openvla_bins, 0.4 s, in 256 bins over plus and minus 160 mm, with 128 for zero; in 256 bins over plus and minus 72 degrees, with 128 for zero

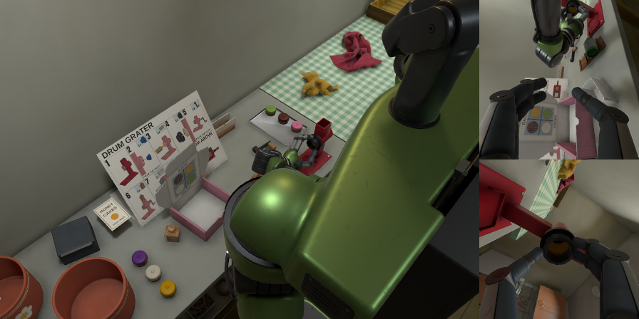R 268 -54 1492, 69 -55 47, -43 -83 -35, 45, tips 0 -34 145, 12 28 147, -12 28 147. L 57 167 1243, -1 -64 77, 23 75 63, 38, tips 0 28 146, 12 -27 146, -12 -27 147. Base. Camera 1232, 1 -64 -77

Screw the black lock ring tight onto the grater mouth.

129 127 128 147 113 140 48 128 152 120 128 114 123 128 112 123 128 128 128 128 128 128 77 128 128 128 128 128 128 128 128 128 128 128 128
